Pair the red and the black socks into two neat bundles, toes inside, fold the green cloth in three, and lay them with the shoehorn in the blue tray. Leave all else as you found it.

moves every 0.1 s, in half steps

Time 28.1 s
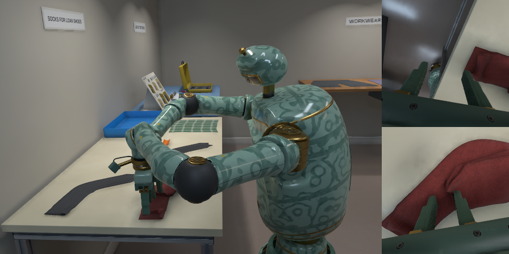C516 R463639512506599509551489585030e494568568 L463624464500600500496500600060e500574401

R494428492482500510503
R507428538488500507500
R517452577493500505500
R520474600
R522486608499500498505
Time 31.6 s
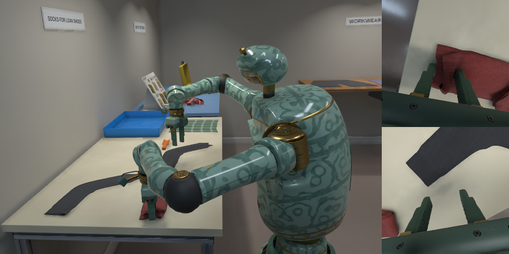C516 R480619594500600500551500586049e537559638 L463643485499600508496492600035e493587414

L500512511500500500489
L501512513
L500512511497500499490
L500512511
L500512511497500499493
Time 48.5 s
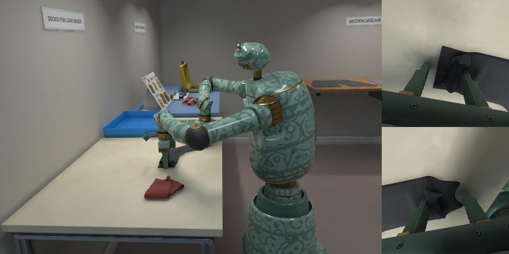C516 R513642657500600500588500547054e524572727 L467642589500600501506499600053e503591525

R512492503 L502480484
R507484495500500500503 L499460487498500501504
R505478491 L500442478
R505476491 L500438463
R504476490 L498444449
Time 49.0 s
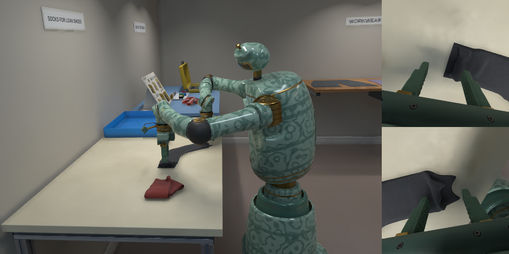C516 R515638656500600500588500547057e524569727 L467630581500600500507500600057e504584520

R504478490502500499504 L497456442500500500503
R503480492 L500468448
R502484495 L500478459499500498500
R503490497 L499488477
hold
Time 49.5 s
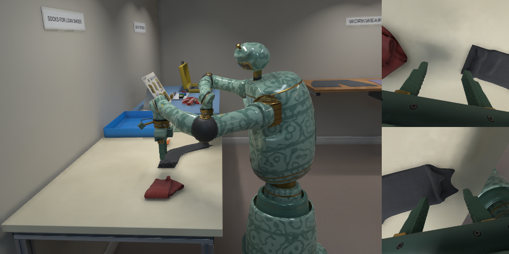C516 R516634655500600500588500547061e523567725 L466624571500600500507500600060e509579512

hold
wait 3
R501500502
hold
hold
hold
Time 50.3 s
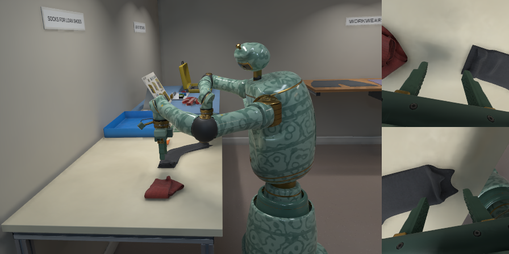C516 R516634655500600500588500547061e523567725 L466624571500600500507500600060e509579512

R498514510496500506500
R496528517493500509500
R498536516495500509500
R498536510
R500532504499500503500
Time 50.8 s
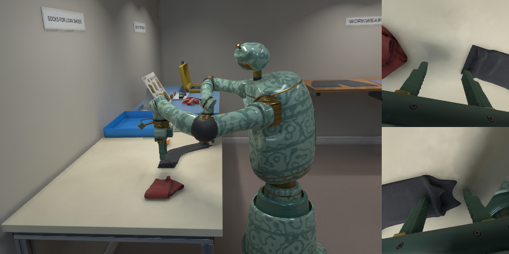C516 R515642658495600497588506547061e526572729 L466624571500600500507500600060e509579512

R501522502499500503496
R500512500
R497508497500500500488
R491508495
R489506494500500500489
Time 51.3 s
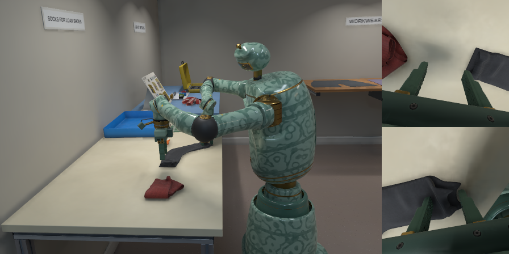C516 R514643658494600497588507547045e526573729 L466624571500600500507500600060e509579512

R489506494
R491508493500500500490
R491508493
R491508495499500498490
R489508494
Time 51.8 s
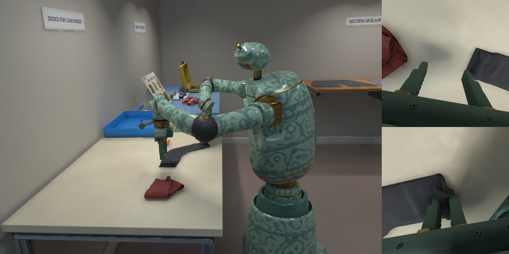C516 R511643656493600496588508547014e524573728 L466624571500600500507500600060e509579512

R489508494501500497493
R486508493502500499493
R489508494
R491510495
hold
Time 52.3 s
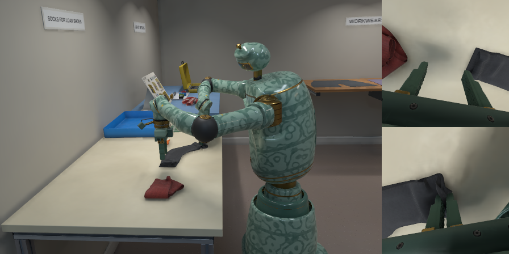C516 R509643654493600497588507547006e523573726 L466624571500600500507500600060e509579512

hold
hold
R484492492500500496500
R467474484502498495500
R455456476504496494500
R453446470505494491500
